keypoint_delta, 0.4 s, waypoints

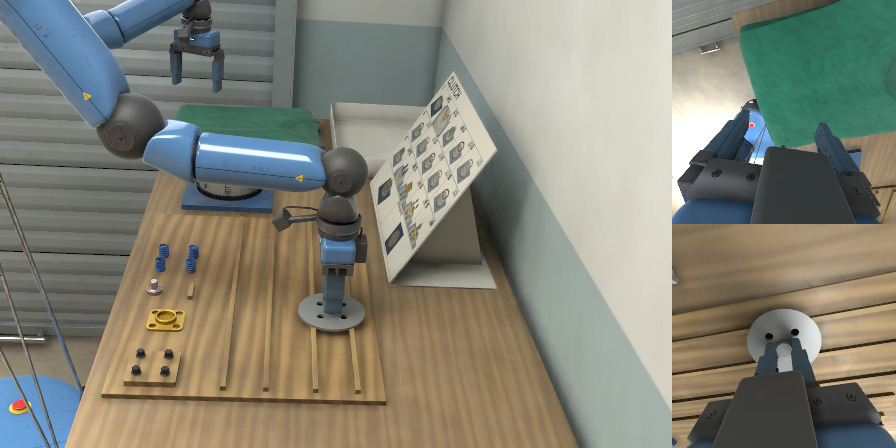R 45 737 1168, 0 100 0, 5 0 -100, 23. L -278 640 1919, 0 100 0, 94 0 -35, 94. Base. Camera 777, 3 46 89, 100 -7 0

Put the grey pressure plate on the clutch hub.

R496482510500501477498501522 L500500500 B500500500
